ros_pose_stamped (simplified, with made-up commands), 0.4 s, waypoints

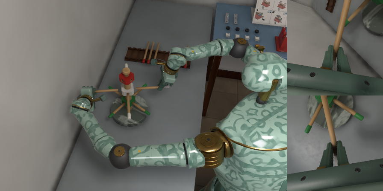R 555 140 187, 17 30 -94, 88 -48 0, 10. L 706 425 185, 67 -56 -49, -44 24 -87, 10. Base. Camera -174 692 1232, 54 -34 -77, -54 -84 -1
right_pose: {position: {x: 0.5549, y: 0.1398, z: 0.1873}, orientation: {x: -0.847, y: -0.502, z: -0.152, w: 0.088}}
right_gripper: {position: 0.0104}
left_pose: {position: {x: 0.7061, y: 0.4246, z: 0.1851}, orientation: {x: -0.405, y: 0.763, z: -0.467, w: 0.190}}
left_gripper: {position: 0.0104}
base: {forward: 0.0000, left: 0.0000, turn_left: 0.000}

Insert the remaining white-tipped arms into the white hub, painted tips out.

right_pose: {position: {x: 0.5545, y: 0.1400, z: 0.1874}, orientation: {x: -0.849, y: -0.499, z: -0.149, w: 0.085}}
right_gripper: {position: 0.0000}
left_pose: {position: {x: 0.7048, y: 0.4186, z: 0.1856}, orientation: {x: -0.405, y: 0.762, z: -0.467, w: 0.190}}
left_gripper: {position: 0.0000}
